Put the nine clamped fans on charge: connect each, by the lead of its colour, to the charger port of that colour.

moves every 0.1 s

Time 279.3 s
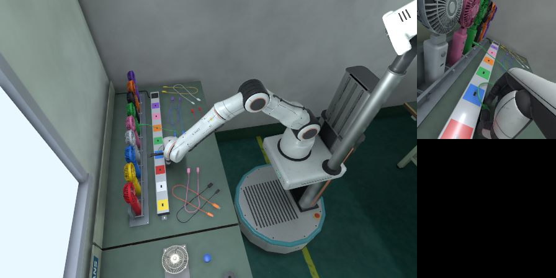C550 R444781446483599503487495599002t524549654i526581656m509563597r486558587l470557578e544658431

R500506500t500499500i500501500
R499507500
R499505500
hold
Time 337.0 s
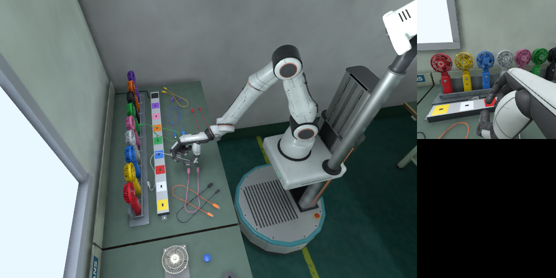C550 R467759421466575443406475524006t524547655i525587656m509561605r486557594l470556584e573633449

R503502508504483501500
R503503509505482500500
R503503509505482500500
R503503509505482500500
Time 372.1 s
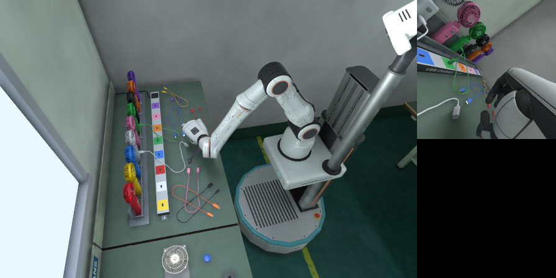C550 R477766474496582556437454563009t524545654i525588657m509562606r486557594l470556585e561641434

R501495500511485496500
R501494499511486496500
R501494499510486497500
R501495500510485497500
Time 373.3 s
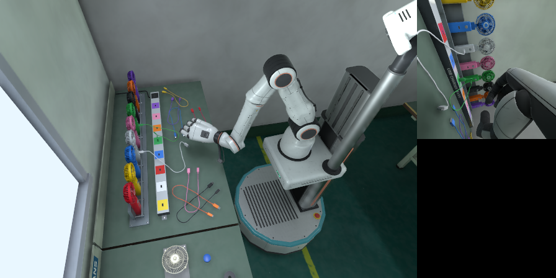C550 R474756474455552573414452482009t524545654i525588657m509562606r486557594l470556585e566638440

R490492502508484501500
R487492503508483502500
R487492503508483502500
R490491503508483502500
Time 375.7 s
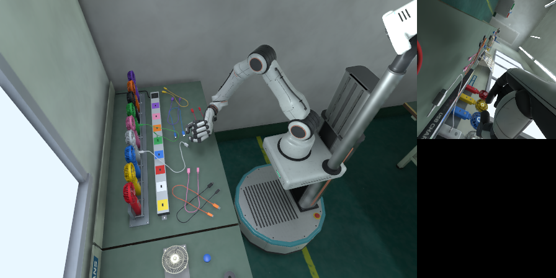C550 R471755464409514460540496408009t524545654i525588657m509562606r486557594l470556585e559655487

R499503500510485503500
R500503500510485503500
R500503500511485503500
R500503500511485502500
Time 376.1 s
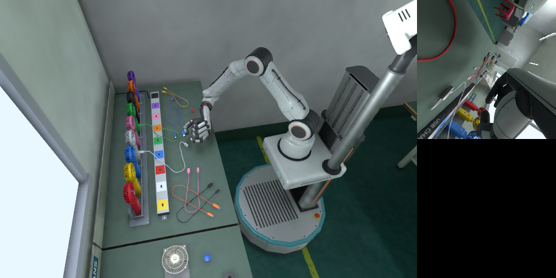C550 R471757463421517442560512421009t524545654i525588657m509562606r486557594l470556585e556658487

R499503499511485502500
R499503499511485502500
R500503499511485502500
R500502499511486502500
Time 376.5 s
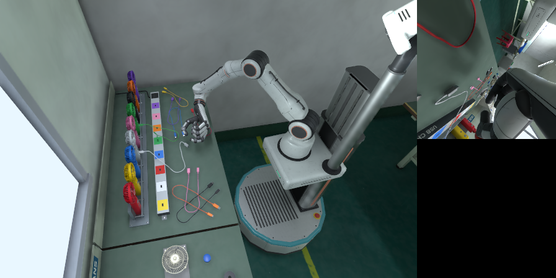C550 R471759463434524429575525438009t524545654i525588657m509562606r486557594l470556585e552660485

R500502499511486502500
R500502500512485501500
R499502499512485501500
R500502499512486501500
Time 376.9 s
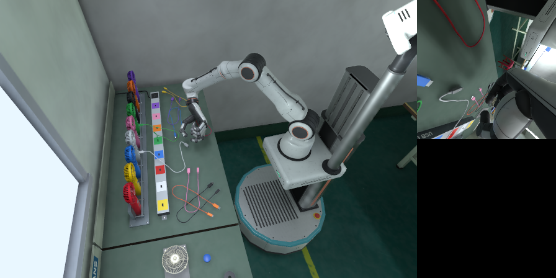C550 R472761462450535421585536462009t524545654i525588657m509562606r486557594l470556585e549662482

R500503499512486501500
R500503499512486500500
R500503499512486500500
R500502498512485500500
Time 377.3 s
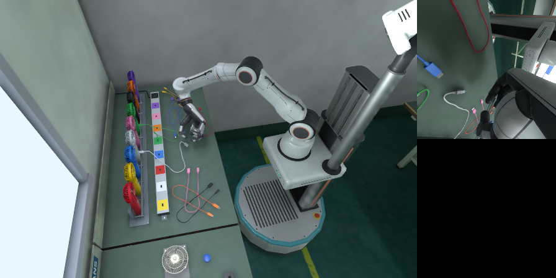C550 R473764462470550419591541493009t524545654i525588657m509562606r486557594l470556585e546663477

R500501498512485500500
R500502499512486499500
R500502499512486499500
R499503498512486499500
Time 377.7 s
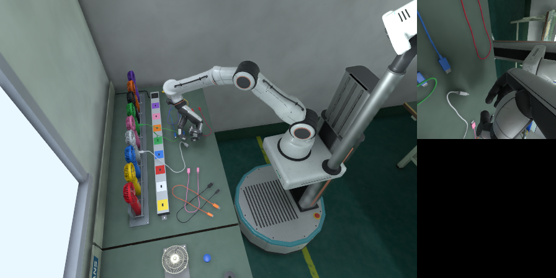C550 R473766462487563423590540517009t524545654i525588657m509562606r486557594l470556585e542664471

R500503498512486499500
R501503498512486498500
R500503498513486498500
R499504498513486498500
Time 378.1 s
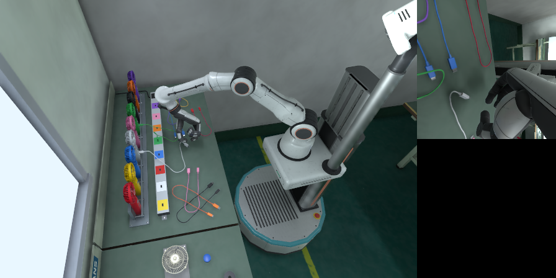C550 R474769462507577437583531547009t524545654i525588657m509562606r486557594l470556585e539666464

R500504498512486497500
R501505498512486497500
R500506498512487497500
R500508498511488497500
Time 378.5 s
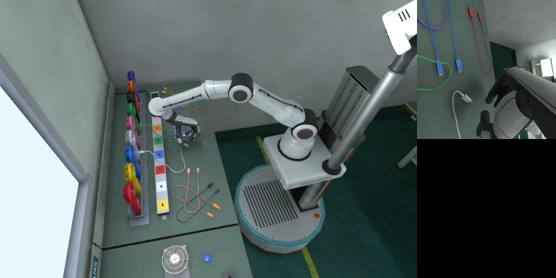C550 R474771463520585452573519565009t524545654i525588657m509562606r486557594l470556585e535669456

R501509499509490497500
R501505499505494498500
hold
hold
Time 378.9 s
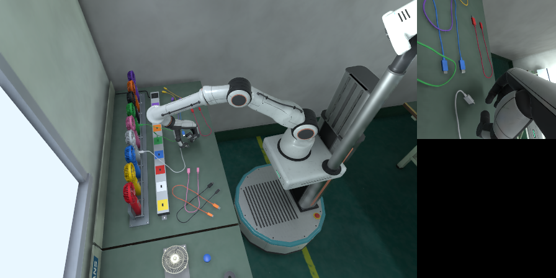C550 R475774463528588462567510574009t524545654i525588657m509562606r486557594l470556585e533671452

hold
R501508500501500499500
R501515500501499498500
R501512499
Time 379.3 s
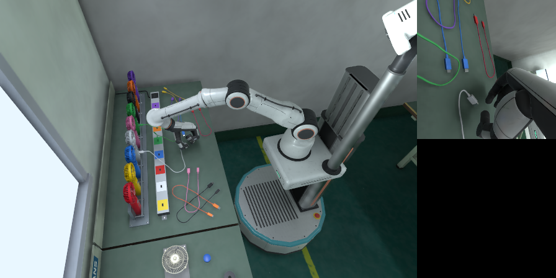C550 R475778463530588463566509574009t524545654i525588657m509562606r486557594l470556585e532674452

hold
hold
hold
hold
R496502505
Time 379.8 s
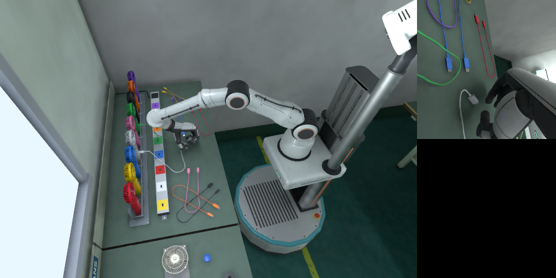C550 R475779463530588463566509574009t524545654i525588657m509562606r486557594l470556585e532675452

R492504510500501500500
R491505511
R491506510500501501500
R493508508
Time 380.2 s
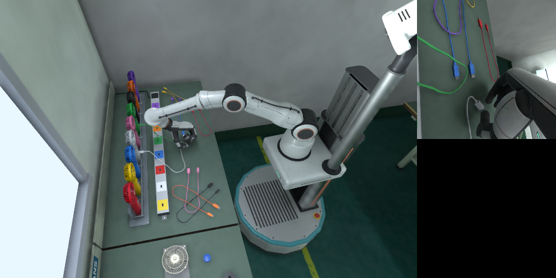C550 R471781467529588463567509574009t524545654i525588657m509562606r486557594l470556585e529681454

R496510505
R499508502
R500505500
hold
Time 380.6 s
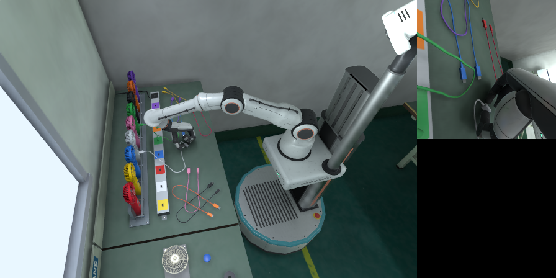C550 R469785469529588463567509574008t524545654i525588656m509562606r486557594l470556585e528685455

hold
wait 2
R501499500t500503500i500497500
Rt500505500i500495500
hold
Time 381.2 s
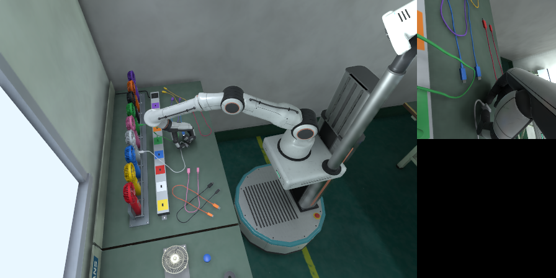C550 R469785469529588463567509573004t524549654i525585657m509562606r486557594l470556585e528685455

Rt500503500i501495500
Rt500502500i501495500
Rt500502500i501495500
Rt500503500i500495500
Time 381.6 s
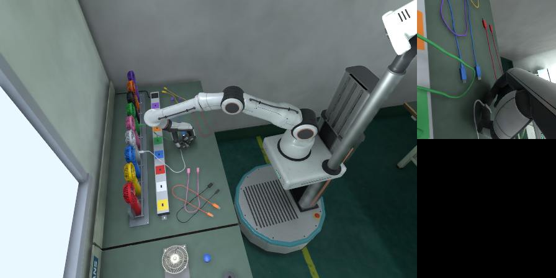C550 R469785469529588463567509573000t524551654i526580657m509562606r486557594l470556585e528685455

Rt500504500i500495500
Rt500500499i500499499m500500499r500500499l500500499
Rt500501498i500499498m500500496r500500496l500500497
Rm500499495l501500496
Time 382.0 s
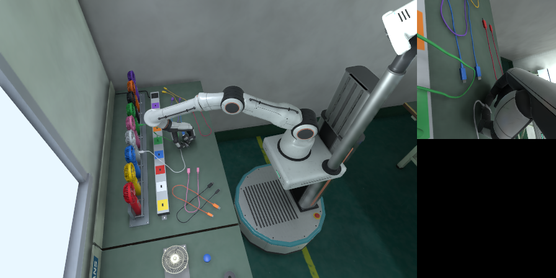C550 R469785469529588463567509573000t524552654i526578656m509562603r486557592l469556583e528685455

Rt501503499i501497499m500500495r500500496l501501496
Rm500500496r500501496l501501497
Ri500497500m500501497l500501497
Rm500500498r500501497
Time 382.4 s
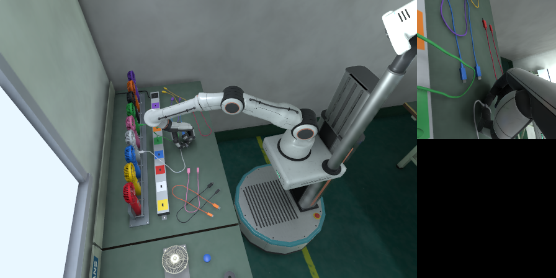C550 R469785469529588463567509573000t524552654i527578657m509562598r486558588l470557579e528685455

hold
R501497500
R501496499
R501495499
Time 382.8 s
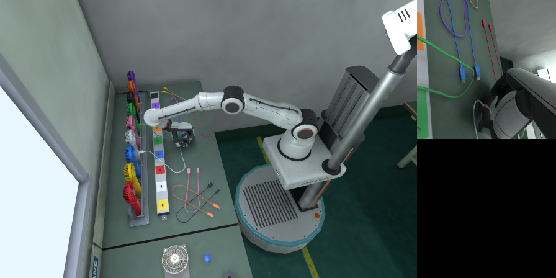C550 R469784469529588463567509573000t524552654i526578657m509562597r486558586l470557578e528684455

R501495500
R501490500
R501487500
R501490500
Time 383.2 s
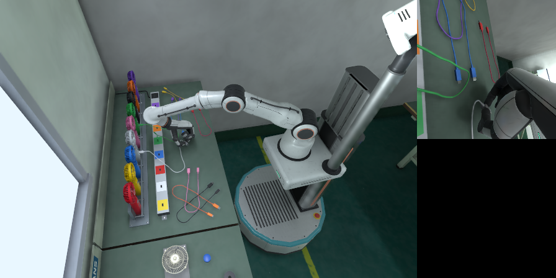C550 R469780469529588463567509573000t524552654i526578657m509562597r486558586l470557578e529682455

hold
R501499500
hold
R501498500t500504499i501497498m500500499
R503494500t500505499i501496498m500501497r499501498l500501498
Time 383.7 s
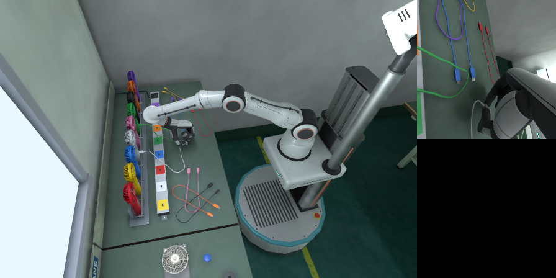C550 R469779469529588463567509573000t524552654i526578657m509562597r486558586l469557578e529682455

R504489499t500505498i501495497m500500496r500501496l501501497
R502483490500501502500m500500496l501501497
R499479481500502503500m500500496r500501496l500501497
R498482479501508504500t501505498m500501497
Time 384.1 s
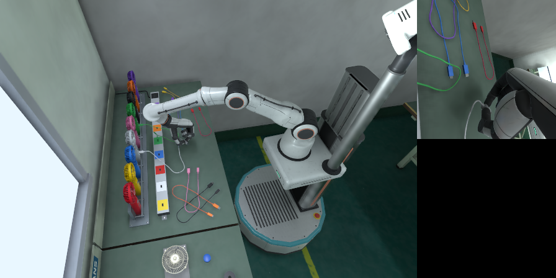C550 R469772463524589462569511571000t524552654i526577656m509563592r486559581l469559574e531676453

R497489481500514505500m500501497r499502498l500501498
R498494485499517505500t501506497i501494497m500501498r499502498
R498496489499518504500t501507497i501493497
R498496491499518503500t501508497i502492496
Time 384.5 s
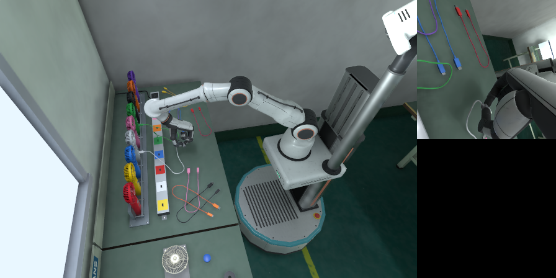C550 R467770457509591459582516554000t524553654i526577656m509564589r485561580l469559573e534670453

R498496491499518502500t501509496i502491495
R498497491499519502500i501492496
R498497491498518502500i501491495
R499497491498518501500t502510496i502490495
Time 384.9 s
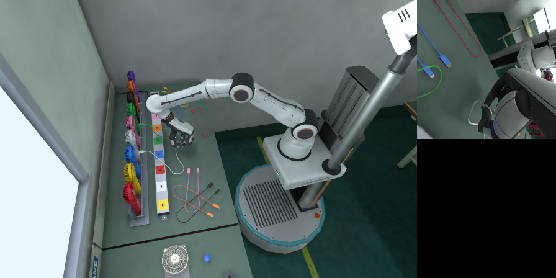C550 R465768452493590457595520525000t524553654i526577656m509564589r485561580l469559572e536667455

R498496491498518500500
R498497491498518499500
R498497491498518499500
R498497491498518499500
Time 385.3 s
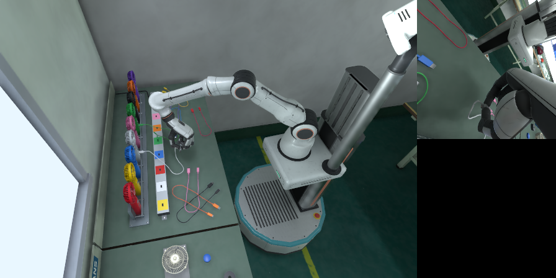C550 R463767448482590460598519497000t524553654i527577657m509564589r485561580l469559572e538665457

R498497491498518498500
R497497492498518497500
R497497491497517497500
R497497491497517497500
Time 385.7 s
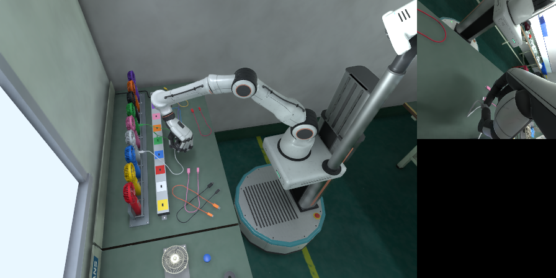C550 R461766444475590463594514470000t524553654i527577657m509564589r485561580l469559572e539664458

R498498491497517496500
R497497491497517496500
R497497492497517496500
R497497492496517495500
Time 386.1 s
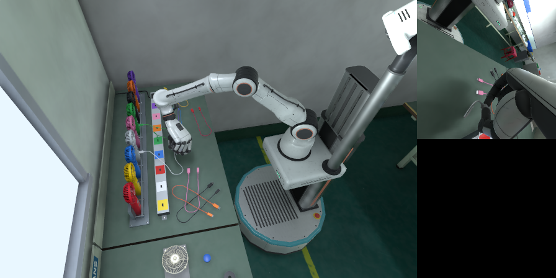C550 R459765441472590467583506445000t524553654i527577657m509564589r485561580l469559572e540663459

R497498491496517494500
R497498491496517494500
R497497492496516494500
R497497492496516494500
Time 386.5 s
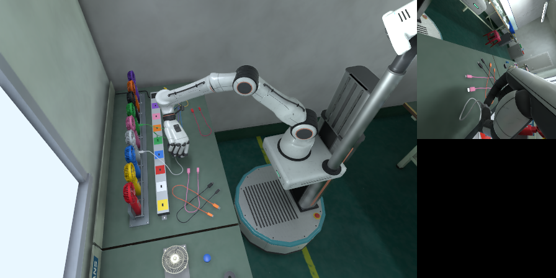C550 R457765437474592470567494426000t524553654i527577657m509564589r485561580l469559572e540662460

R497498492496516493500
R497498492495516492500
R497498492495515492500
R497498492495515492500
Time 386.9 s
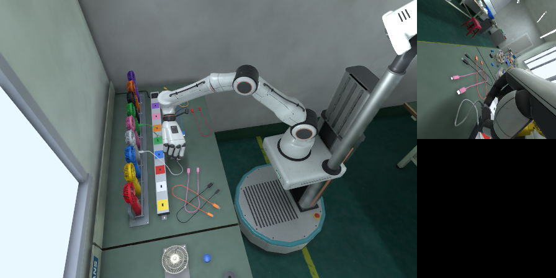C550 R456764434478593470548484414000t524553654i527577657m509564589r485561580l469559572e540662461

R497498492495515492500
R497498493495515492500
R497498493494515491500
R497498492494515491500
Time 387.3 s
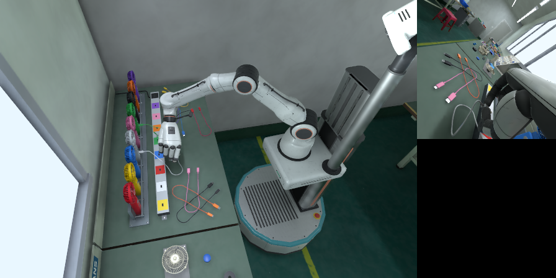C550 R454764431483593467523472407000t524553654i527577657m509564589r485561580l469559572e540662462

R498499492494514491500
R497499493494514491500
R497499493494514490500
R497499493494513490500
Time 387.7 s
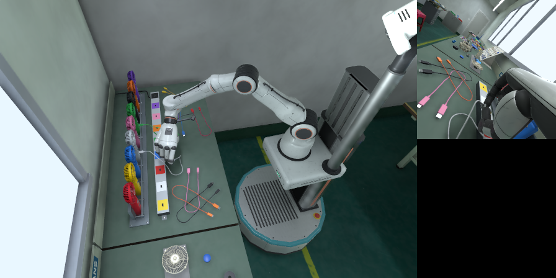C550 R453764426492592462495461408000t524553654i527577657m509564589r485561580l469559572e540663463

R497499493494513490500
R497499493494513489500
R498499493493513489500
R498499493493513490500
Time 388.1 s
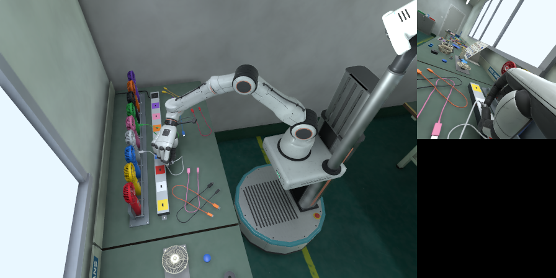C550 R452764423498589455472456414000t524553654i527577657m509564589r485561580l469559572e540663463

R497499493493513490500
R497499493493512489500
R498500493493512489500
R498500493493512488500
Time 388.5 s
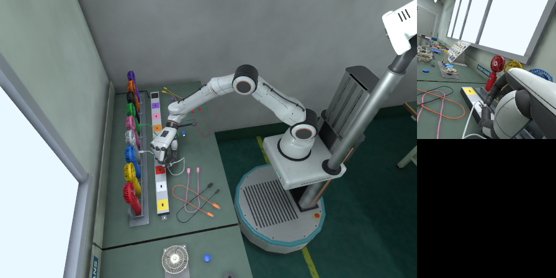C550 R451764419505583444446455428000t524553654i527577657m509564589r485561580l469559572e540663463

R497500493493512489500
R497500493493511489500
R498500493492511488500
R498499493492511488500
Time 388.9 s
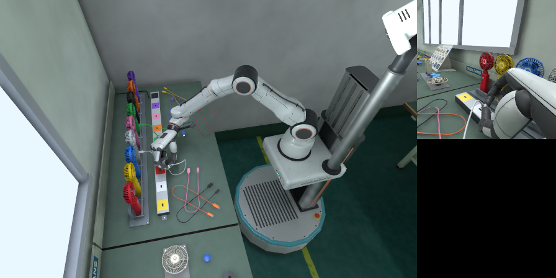C550 R449763416510574434427460444000t524553654i527577657m509564589r485561580l469559572e540664463

R498500493493511488500
R498500493493511488500
R498500493492511488500
R498501492492511488500
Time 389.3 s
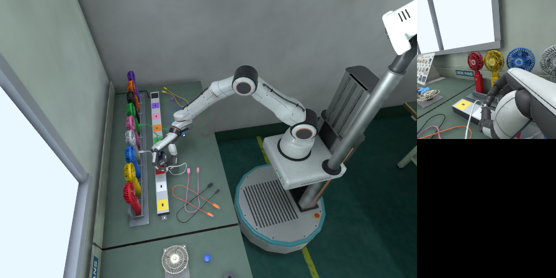C550 R448763412511564424412470462000t524553654i527577657m509564589r485561580l469559572e540663462

R498501492492511488500
R498500492492510488500
R497500492492510488500
R497501490492510488500
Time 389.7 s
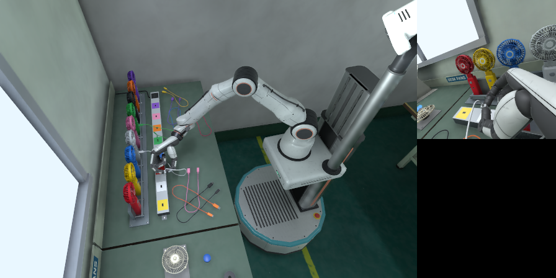C550 R446763408510552415403485479000t524553654i527577657m509564589r485561580l469559572e540663460

R496502488492510488500
R494504485493508489500
R492505483494506492500
R491509484496502496500t502509496i501492496
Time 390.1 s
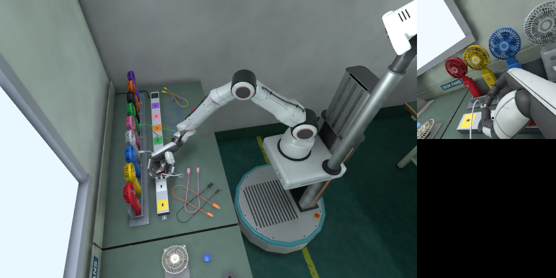C550 R443765401508541409400498491000t524553654i527577657m509564589r485561580l469559572e538665456

R492511489t502508496i501493496
R496507494t502507497i501494497
Rt502508496
Rt502509496i501492496
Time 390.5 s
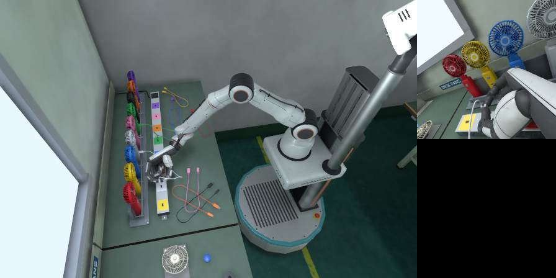C550 R441768399508541409400498490000t525553654i527577657m509564589r485561579l469559572e536668455

Rt502510495i501491495
R501501500t502511495i502490495
R502507500500499499500t502512494
R502513500501499497500i502490494
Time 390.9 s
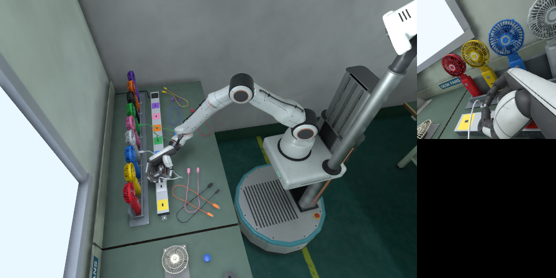C550 R441769399509543410401499490000t525553654i528577657m509564589r486561579l470559571e535668455

R502515500i501489494
R503515500
R504515501
R505516501495499497500
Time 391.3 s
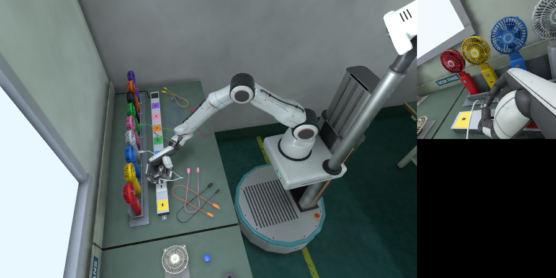C550 R441770399509548413401498489000t525553654i527577657m509564589r486561579l470559571e536667454

R503516500
R501515499
R501515500
R502514502
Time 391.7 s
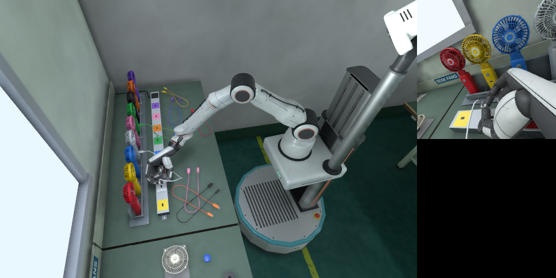C550 R441771398508550414401498489000t525553654i527577657m509564589r486561579l470559570e536667454

R504514503
R505515502
R505515501
R503515500
R502515500
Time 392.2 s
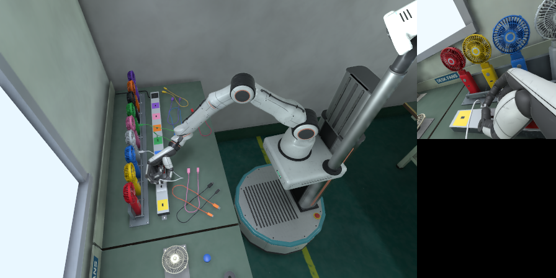C550 R441771398509550414401498489000t525553654i527577657m509564589r486561579l470559570e536667454

R501516501
R502516502
R503516503
hold
R503517502
R503517501
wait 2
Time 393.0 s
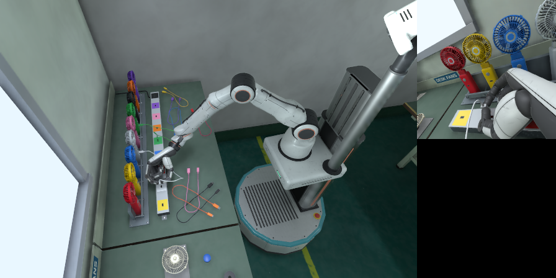C550 R441771398508551414401498489000t525553654i527577657m509564589r487561579l470559570e536667453

R503511502
R503506502
R503502502
R503499502
